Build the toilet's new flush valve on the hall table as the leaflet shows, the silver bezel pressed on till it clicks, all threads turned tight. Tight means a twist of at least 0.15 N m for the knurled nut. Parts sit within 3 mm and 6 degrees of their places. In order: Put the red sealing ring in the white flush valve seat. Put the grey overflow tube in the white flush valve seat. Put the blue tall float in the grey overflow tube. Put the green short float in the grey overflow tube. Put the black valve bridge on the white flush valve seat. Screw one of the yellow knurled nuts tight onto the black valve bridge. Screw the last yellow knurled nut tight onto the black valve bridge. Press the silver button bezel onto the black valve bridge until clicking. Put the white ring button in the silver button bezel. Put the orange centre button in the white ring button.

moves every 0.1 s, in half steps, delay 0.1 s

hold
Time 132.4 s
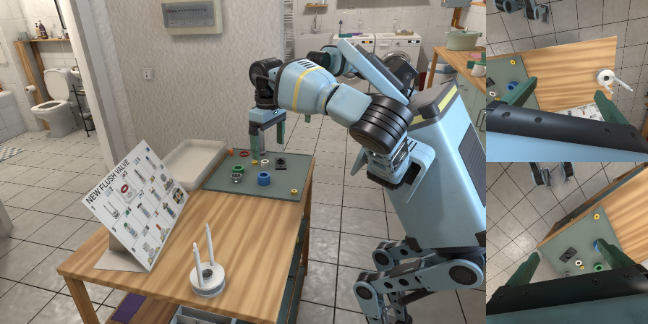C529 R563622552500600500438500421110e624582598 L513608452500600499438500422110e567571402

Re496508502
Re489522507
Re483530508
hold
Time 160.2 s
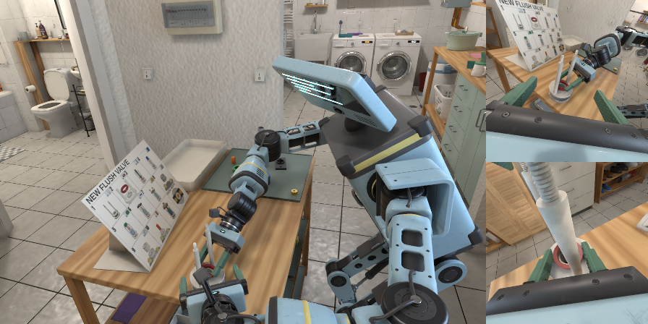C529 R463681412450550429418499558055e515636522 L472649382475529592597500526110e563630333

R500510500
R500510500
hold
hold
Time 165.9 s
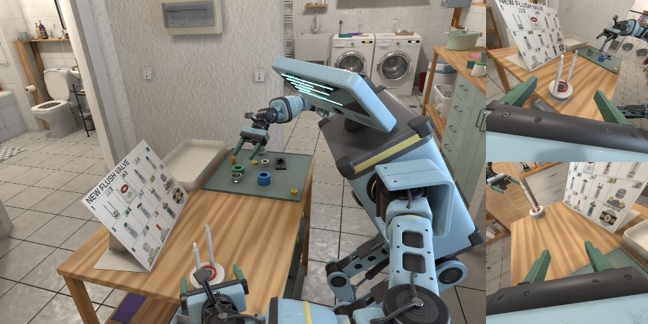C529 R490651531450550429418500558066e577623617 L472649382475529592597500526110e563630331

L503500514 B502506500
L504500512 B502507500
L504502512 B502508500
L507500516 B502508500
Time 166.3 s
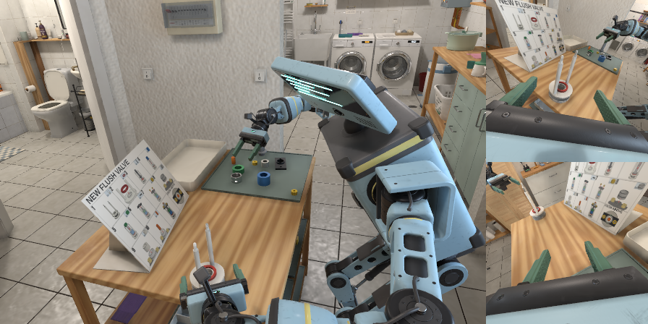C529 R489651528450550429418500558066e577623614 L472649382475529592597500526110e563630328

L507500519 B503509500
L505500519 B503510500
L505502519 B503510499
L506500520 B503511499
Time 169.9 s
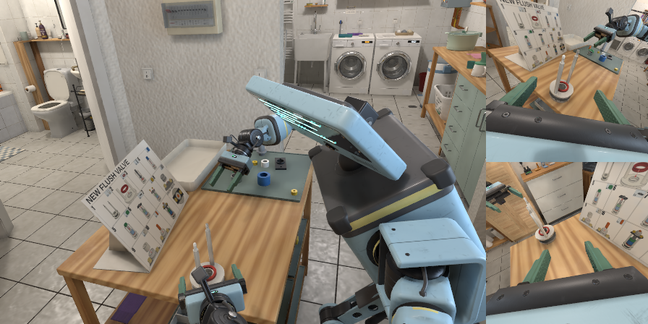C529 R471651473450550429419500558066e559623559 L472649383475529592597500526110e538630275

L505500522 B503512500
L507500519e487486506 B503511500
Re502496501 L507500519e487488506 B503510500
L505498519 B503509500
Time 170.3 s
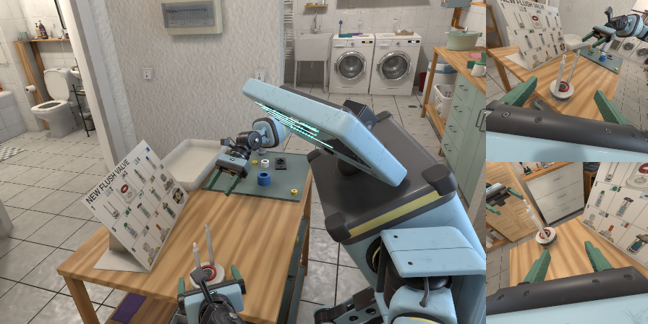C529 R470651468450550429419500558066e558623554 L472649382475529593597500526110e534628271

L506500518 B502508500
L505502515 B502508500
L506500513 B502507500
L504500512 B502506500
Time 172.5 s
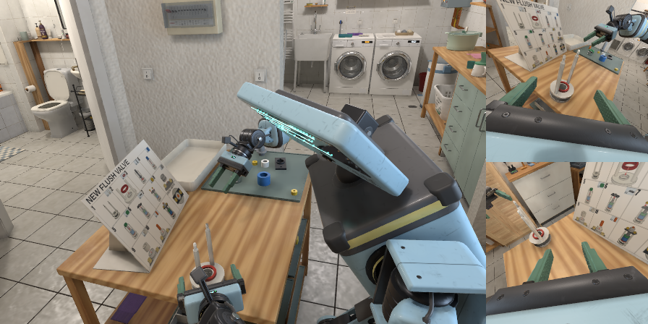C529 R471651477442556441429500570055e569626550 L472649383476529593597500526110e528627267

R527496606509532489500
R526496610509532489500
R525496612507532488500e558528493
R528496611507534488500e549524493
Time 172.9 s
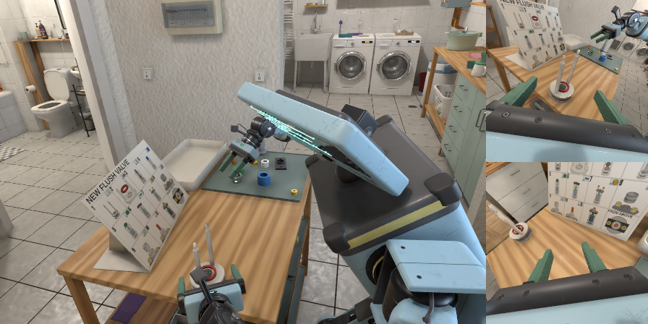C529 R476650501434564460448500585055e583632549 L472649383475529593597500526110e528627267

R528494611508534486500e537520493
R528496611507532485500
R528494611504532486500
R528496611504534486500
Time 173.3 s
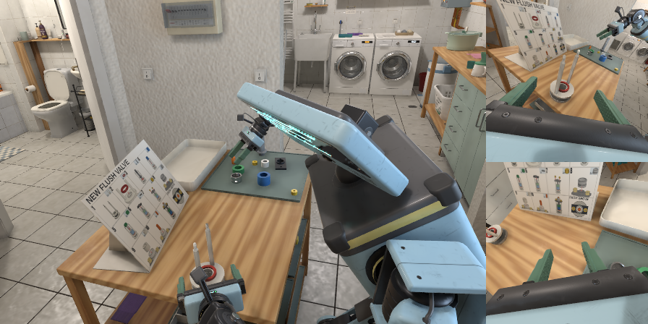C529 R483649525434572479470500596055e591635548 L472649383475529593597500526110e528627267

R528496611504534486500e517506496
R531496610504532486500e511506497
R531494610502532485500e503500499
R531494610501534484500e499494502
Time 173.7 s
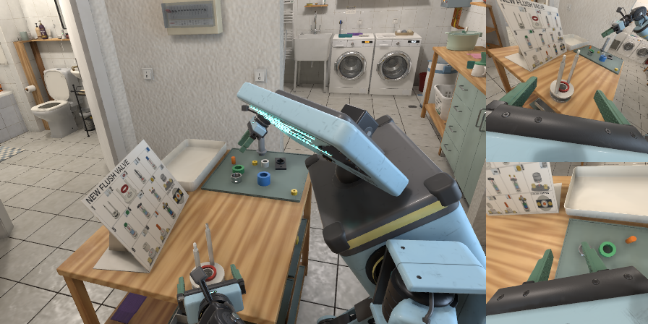C529 R490648550439579497495500600055e594636547 L472649383476529593597500526110e528627267

R529494609499534486500e493490503
R530496608499532486500e486494503
R532494609499532486500
R532494609499534486500
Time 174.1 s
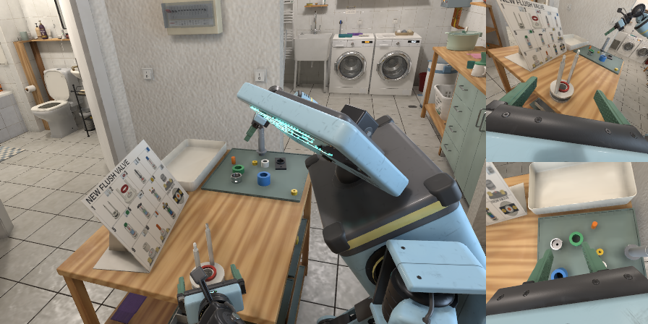C529 R497646573448585510520501598055e591634548 L472649383475529593597500526110e528627267

R532496609497534486500
R530494608497532486500
R530494608497532486500
R528494607496534488500
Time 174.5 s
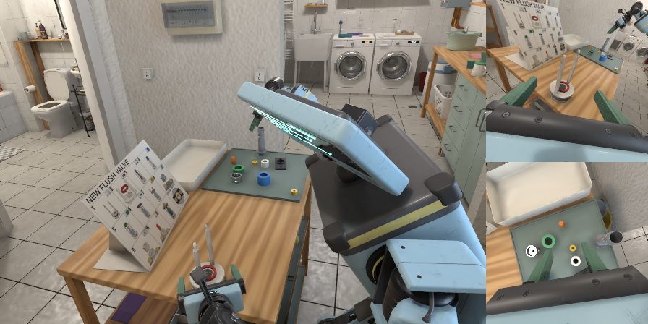C529 R504645597461590518543501590055e584629549 L472649383475529593597500526110e528627267

R528494599495532490500
R525498588495528490500
R518512565498520492500
R510526541499512494500
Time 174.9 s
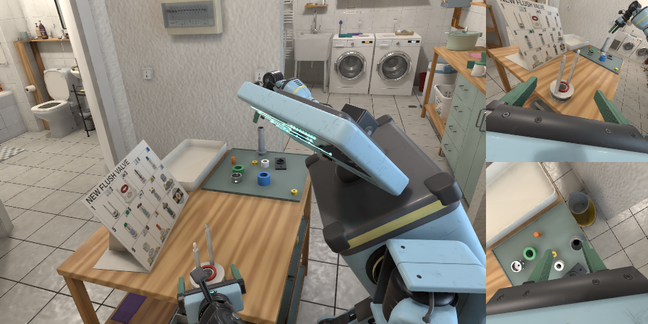C529 R510646615472594521561501579055e572624550 L472649383475529593597500526110e528627267

R504532521
R500530507501502498500
R499518502
hold
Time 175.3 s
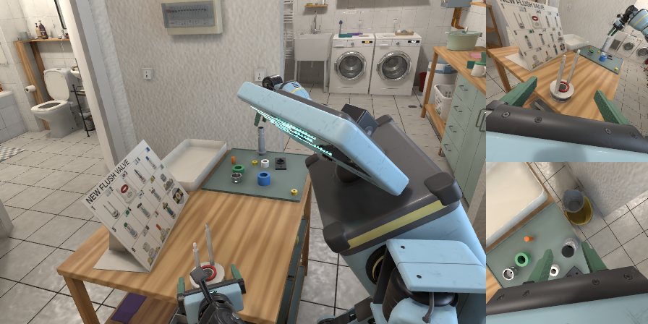C529 R511651618474594521563500578055e571624550 L472649383475529593597500526110e528627267

hold
hold
R501514498500500500492
R502528497
R504534498
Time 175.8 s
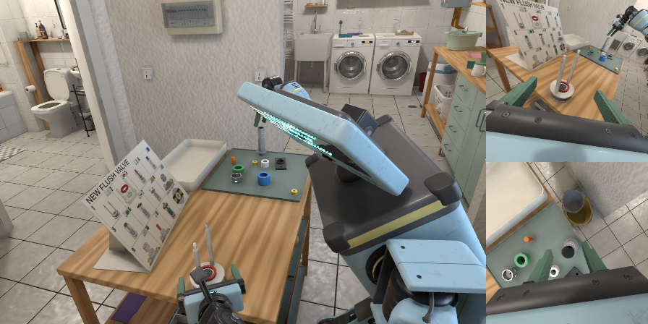C529 R511653618474594521563500578047e573625550 L472649383475529593597500526110e528627267

R501532498
R501528498
R500524500
R500518500
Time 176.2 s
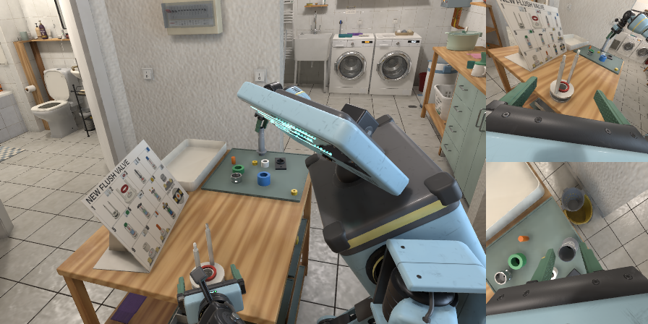C529 R511660617474594521563500578047e576626550 L472649383475529593597500526110e528627267

R500514500
hold
R500502500
hold
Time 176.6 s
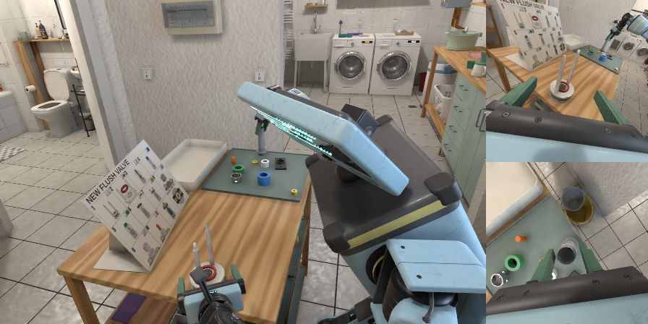C529 R511662618474594521563500578047e576626550 L472649383475529593597500526110e528627267

hold
R500500500502500501472
hold
hold
hold
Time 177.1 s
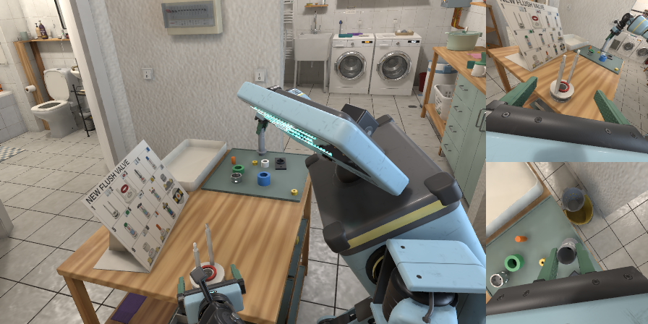C529 R511663618473594522563500578031e577626550 L472649383475529593597500526110e528627267

hold
hold
R500484500
R500464500
R500448496
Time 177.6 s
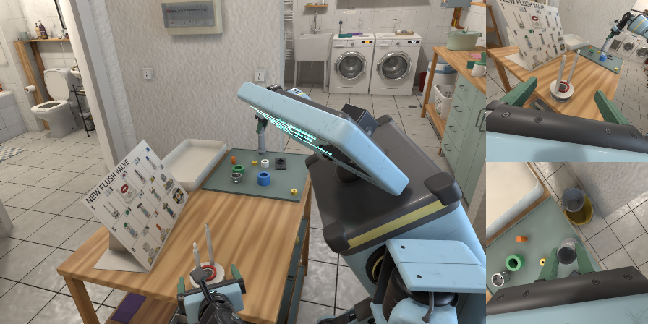C529 R511659618473594522563500578031e576626550 L472649383475529593597500526110e528627267

R497438489500498500500
R490430463500490500500
R483432436500482500500
R479446412500476500500
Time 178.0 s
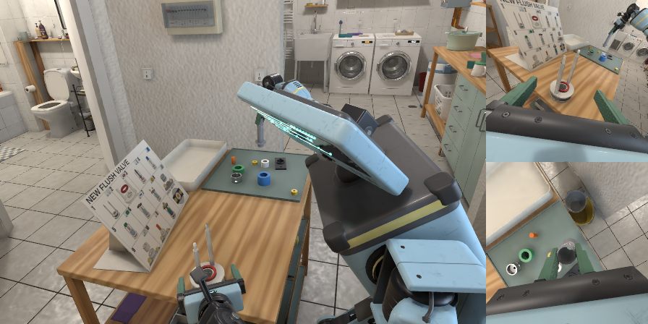C529 R509645610471594520557500582031e575624550 L472649383475529593597500526110e528627267

R475464400500472500500
R475476393500470500500
R474480390498470499500
R472480389498470499500
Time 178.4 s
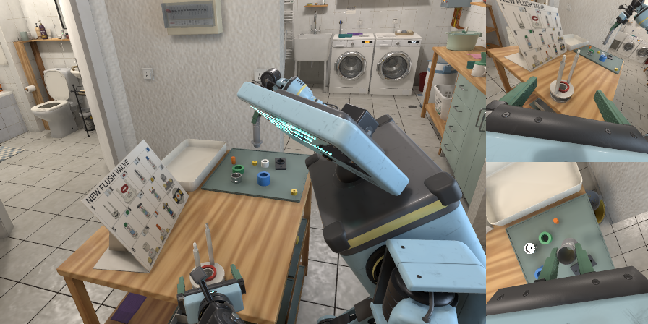C529 R504638588468594515539499592031e581625549 L472649383476529593597500526110e528627267

R472480389498470499500e499504502
R472482389498470499500e491504504
R472482389497468501500e486500501
R472482389497468501500
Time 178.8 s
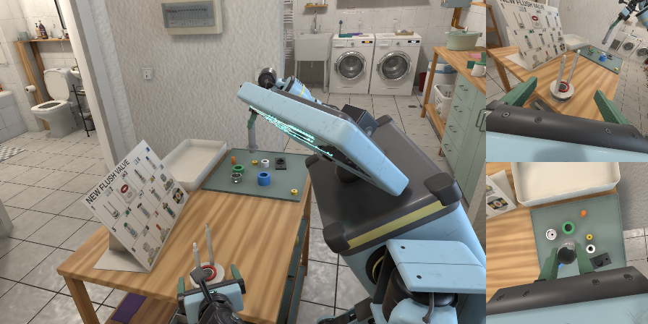C529 R498633564465594507517499599031e579625550 L472649383475529593597500526110e528627267

R473482387498470499500
R473480387498470499500
R474482390498470499500
R474482390500468500500
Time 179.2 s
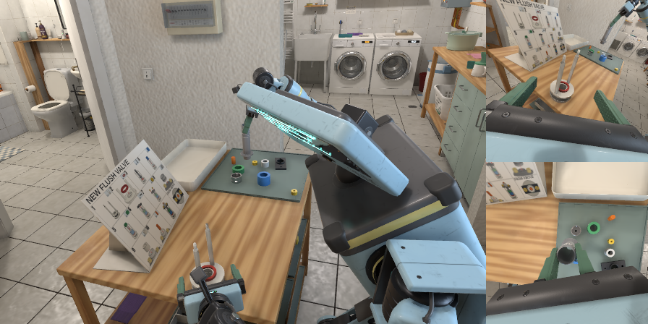C529 R492629540465594499495499600031e573623550 L472649383475529593597500526110e528627267

R474482390500470500500
R474480390498470499500
R476480391498470499500e445474490
R475480393498470499500
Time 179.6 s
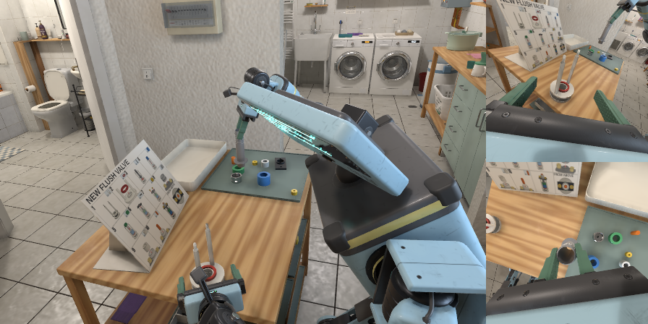C529 R486625516467594491472499596031e561619548 L472649383475529593597500526110e528627267

R476480391500470500500
R476482391500470500500
R475480393499470502500
R475480393497470501500e428470468
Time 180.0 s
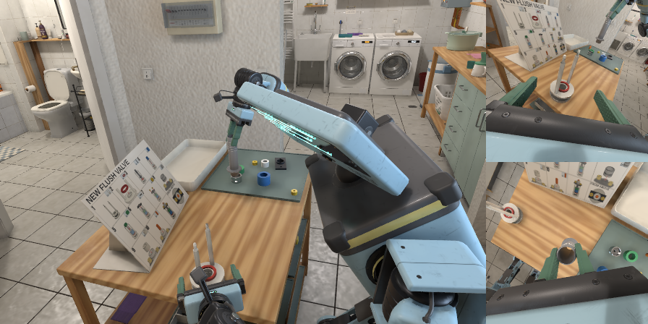C529 R481620493469594484451499587031e545613543 L472649383475529593597500526110e528627267

R476480394498470499500e430466461
R477478392500470500500
R475480393500472500500
R475480393499472502500
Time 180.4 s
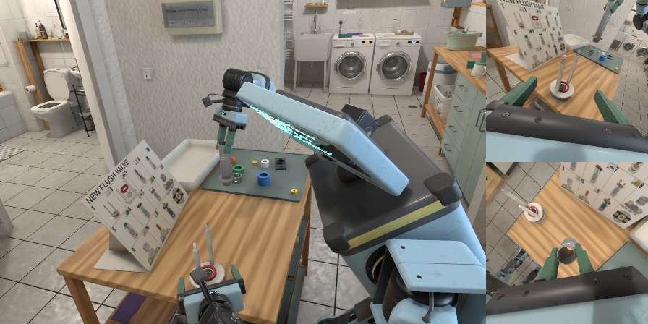C529 R475616469474594477433500575031e529606533 L472649383475529593597500526110e528627267

R476480394499470502500
R478478395500470500500e436472432
R477480392500470500500e440470426
R476486391499470502500e444478423
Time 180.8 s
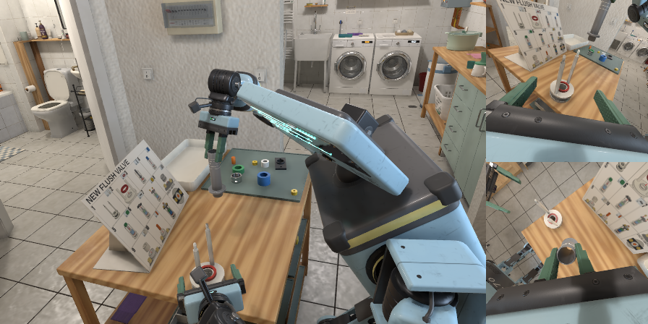C529 R470612446480594472418500558031e514600518 L472649383475529593597500526110e528627267

R476492394499470502500e449482422
R476496401500472500500
R480498407500476500500
R483502424499480502500
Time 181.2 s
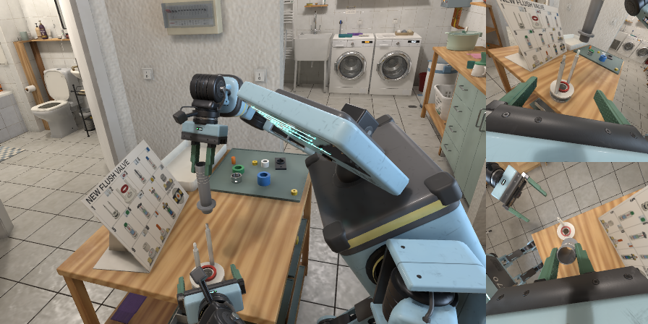C529 R465611424487594469408500539031e504596500 L472649383475529593597500526110e528627267

R487502441499484502500
R490500456498488499500
R492500467500490500500
R497500482
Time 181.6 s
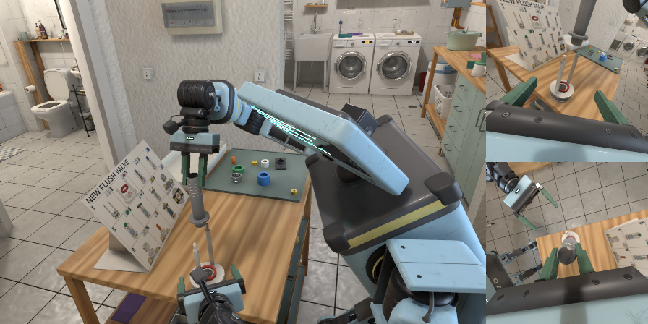C529 R463611413490594467404500529031e500596491 L472649383475529593597500526110e528627267

hold
hold
R499500502
R500502500
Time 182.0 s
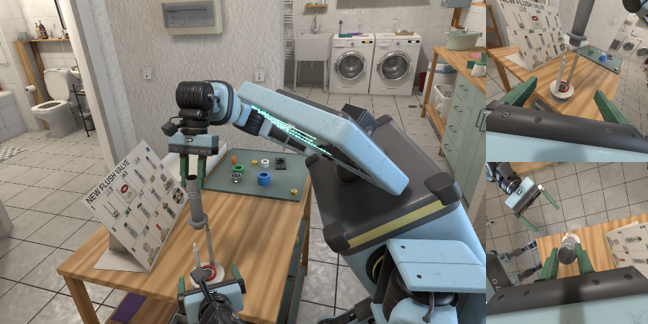C529 R463611412490594467404499529031e500596490 L472649383475529593597500526110e528627267

R502514501498500499500
R503528502
R502542501
R500554500
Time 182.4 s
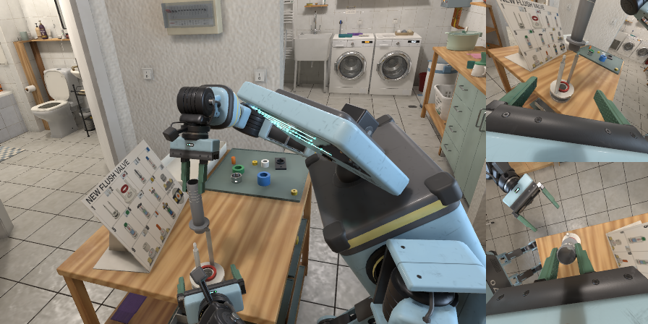C529 R463616413490594467404500529031e499599492 L472649383475529593597500526110e528627267

R500572500
R500586500
R499586502
R500580500e498536518
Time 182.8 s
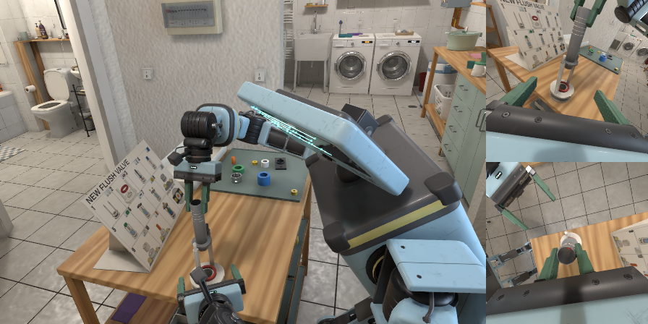C529 R463634413490594467404500529031e498609497 L472649383475529593597500526110e528627267

R500566500
R500552500
R500540500
R500530500
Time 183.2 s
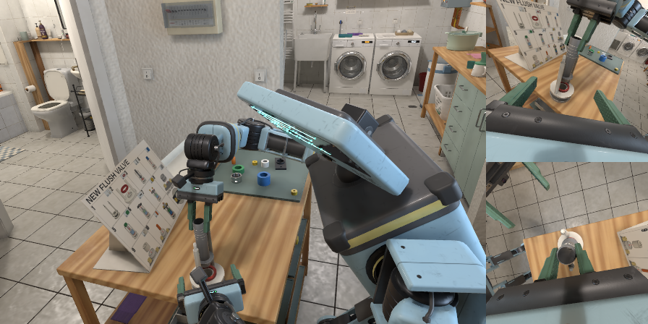C529 R463646413490594467404500529031e498615499 L472649383475529593597500526110e528627267

R500516500
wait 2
R500500500
R501504498
R501508498
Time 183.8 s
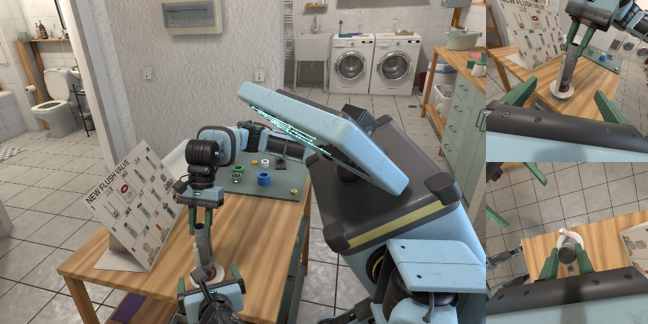C529 R463648412490594467404500529031e498616499 L472649383475529593597500526110e528627267

R501508498
R500508500
R500510500
R500512500
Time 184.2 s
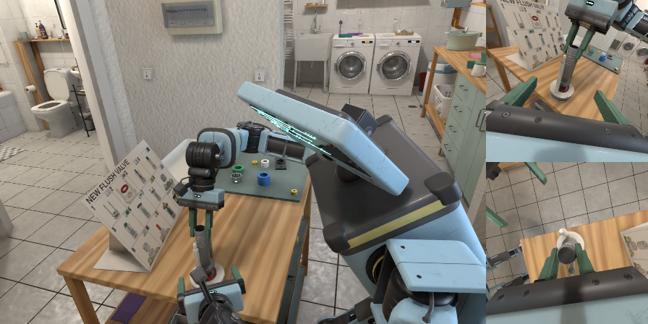C529 R463650412490594467404500529031e498617499 L472649383475529593597500526110e528627267

R500510500
R498510499
R498510499
R500510500
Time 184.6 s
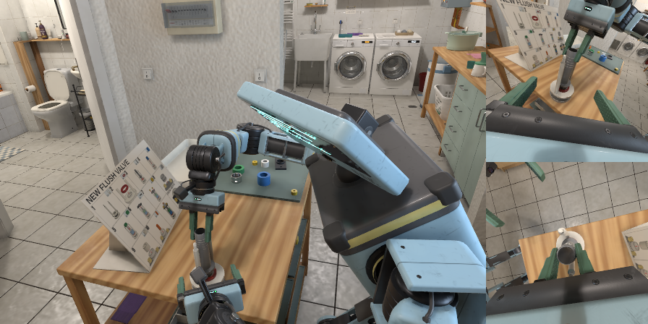C529 R463653412490594467404500529031e498618500 L472649383475529593597500526110e528627267

R500508500
R500510500
R500510500
R500510500
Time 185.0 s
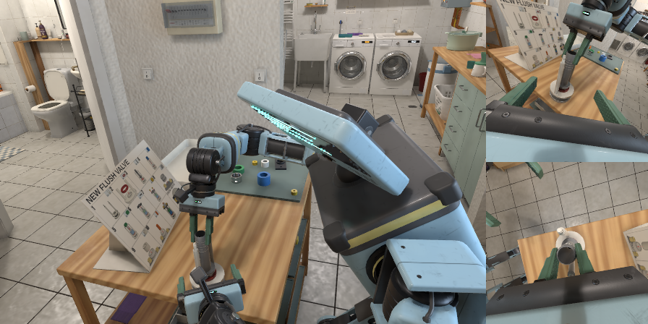C529 R463655412490594467404500529031e498619500 L472649383475529593597500526110e528627267

R500510500
R500510500
R500506500
hold
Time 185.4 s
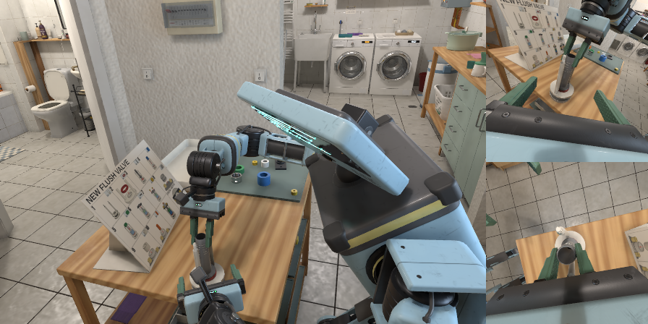C529 R463657412490594467404500529031e498620500 L472649383475529593597500526110e528627267

hold
R500502500500500500540
R500502500500500500540
R500500500500500500540
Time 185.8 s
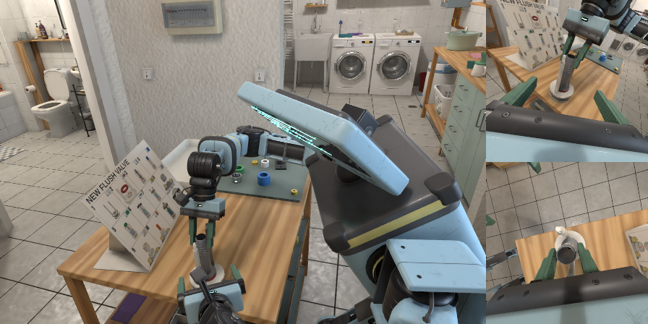C529 R463657412490594467404500529054e498620500 L472649383475529593597500526110e528627267

R500498500500500500526
hold
hold
R498492499
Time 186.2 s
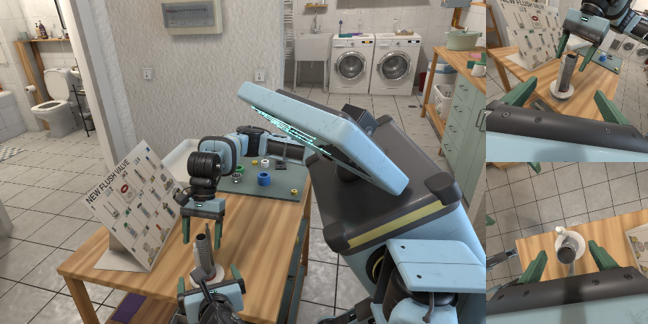C529 R463657412490594467404500529080e498620500 L472649383475529593597500526110e528627267

R500476500
R500458500
R500444500
R504434512497502501500
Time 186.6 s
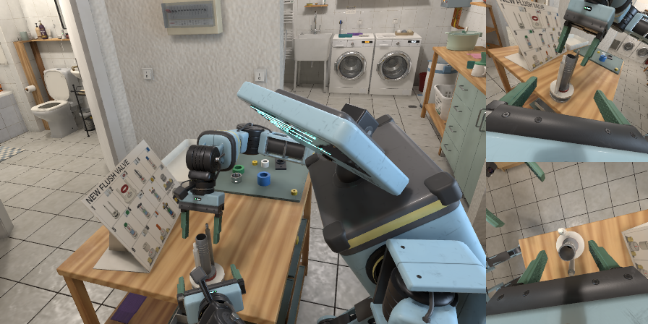C529 R463648412490594467404500529080e498616499 L472649383475529593597500526110e528627267

R512434533494504501500
R522452560493504503500e533486560
R530486582491506504500e550508590
R534512594486508503500e566528606
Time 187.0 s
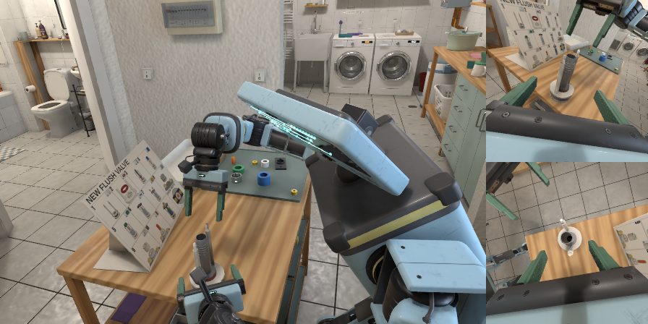C529 R467639424486592462405499532080e505614511 L472649383475529593597500526110e528627267

R535522596486508503500
R535524596487508506500
R535524596487508506500
R533524595488508504500
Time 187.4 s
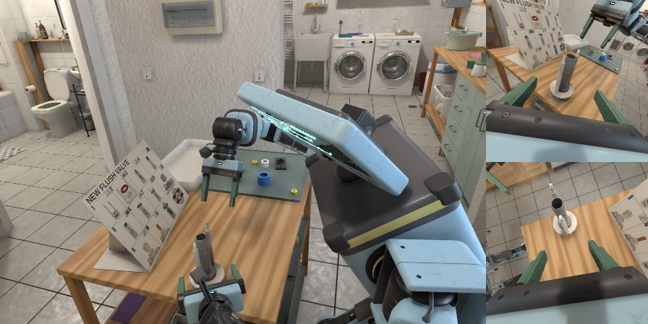C529 R475644445480586454408499538080e524622533 L472649383475529593597500526110e528627267

R533524595488508504500
R533524595488508504500
R535522596487508506500
R535524596487508506500
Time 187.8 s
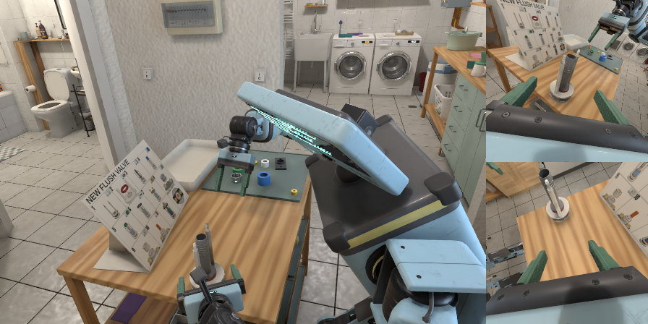C529 R482649466474580447410500544080e550627546 L472649383475529593597500526110e528627267

R533524595487508506500
R533524595487508506500
R532522597489508507500
R533522598489508507500e606486492
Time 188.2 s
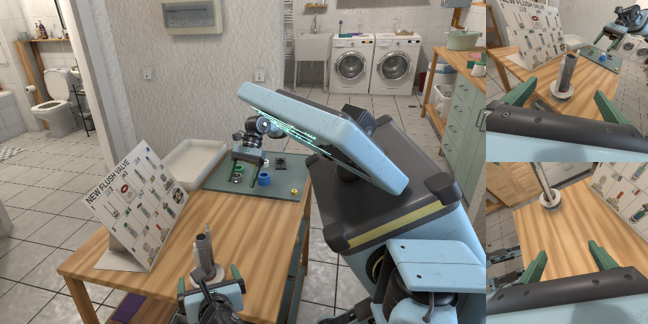C529 R490654487466573441413500549080e579624550 L472649383475529593597500526110e528627267

R533524598489508507500e593494487
R532524597489508507500e578496484
R532524597489508507500e569498484
R533522598489508507500
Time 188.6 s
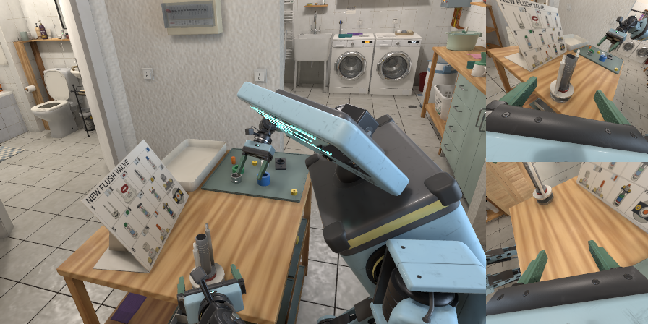C529 R497659508458565437416500555080e597623546 L472649383475529593597500526110e528627267

R533522598489508507500
R533524598489508507500
R533524598490508508500
R531524594490506508500e512518496
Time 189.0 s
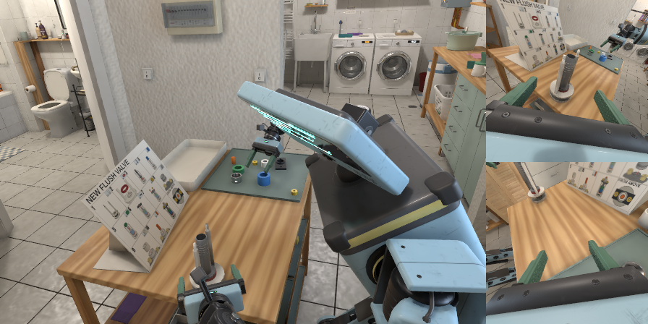C529 R505664530451557434420500560080e605623544 L472649383475529593597500526110e528627267

R529524586490506508500
R524528569491506506500
R517534548495504504500
R508536529
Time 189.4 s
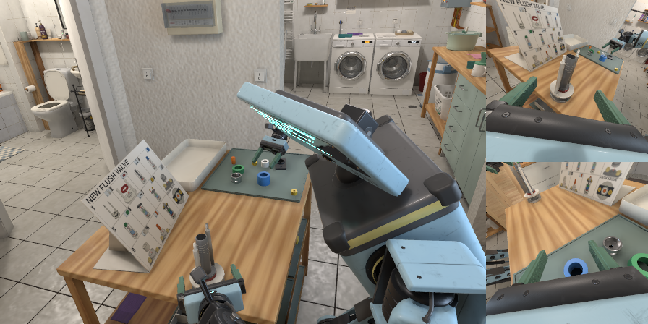C529 R510670545446550433422500563080e605627544 L472649383475529593597500526110e528627267

R503534511500502500500
R499526502
hold
R500502500
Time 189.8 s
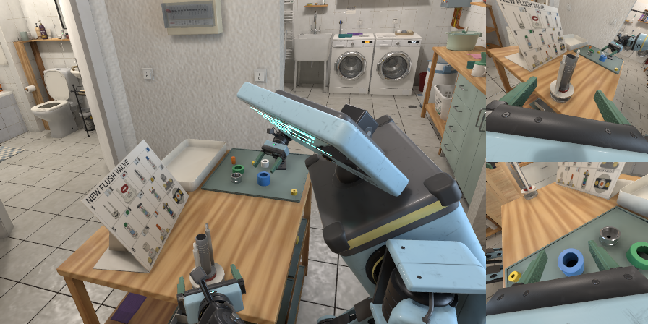C529 R511676547445550433423500563080e604627544 L472649383475529593597500526110e528627267

hold
hold
R500514500500500500492
R500528500
R500534500
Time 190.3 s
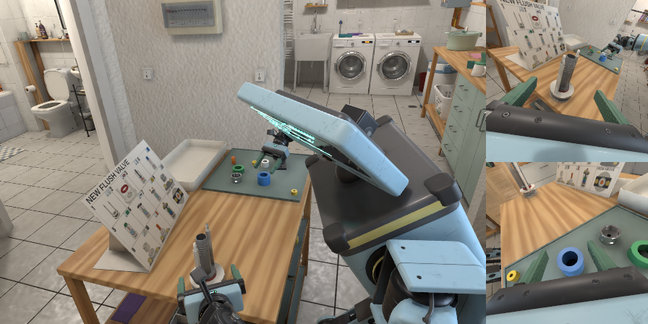C529 R511679547445550433423500563072e603628544 L472649383475529593597500526110e528627267

R500534500
R499530502
R499524502
R500518500
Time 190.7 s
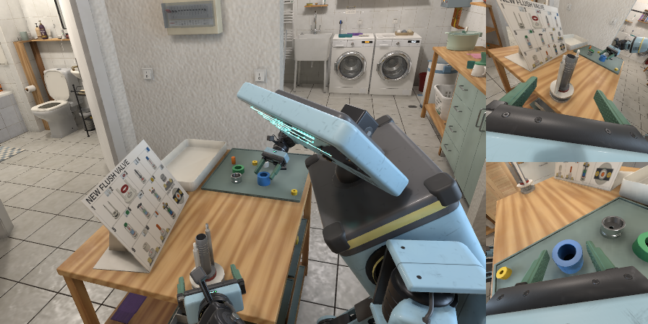C529 R511685547445550433423500563072e601628545 L472649383475529593597500526110e528627267

R501512498
R500508500
hold
R500500500
